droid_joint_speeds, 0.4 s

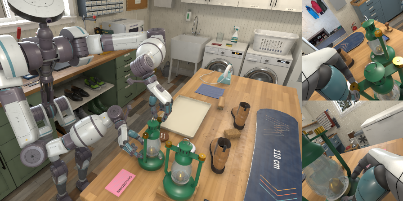R joints 47 8 -59 106 -37 -96 140, 697 99 54, 81 32 -49, 36 -93 0, 32, tips 28 22 153, 26 94 155, 9 54 91. L joints 120 50 -99 114 60 -79 80, 724 186 230, 0 1 -100, -98 -21 0, 8, tips 22 -38 153, 23 -77 155, 9 -56 86. Torso joints 508. Base. Camera 1193 -442 772, -56 66 -50, 75 66 4

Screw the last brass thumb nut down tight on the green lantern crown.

[0.00, 0.00, 0.00, 0.00, 0.00, 0.00, 0.00, 0.73, 0.000, 0.000, 0.000, 0.000, 0.000, 0.000, 0.000, 0.000, 0.000, 0.00, 0.00, 0.00, 0.00, 0.00, 0.00, 0.00, 1.00, -0.012, -0.008, -0.001, 0.011, 0.005, -0.003, 0.000, 0.000, 0.003, 0.000, 0.000, 0.000, 0.000]
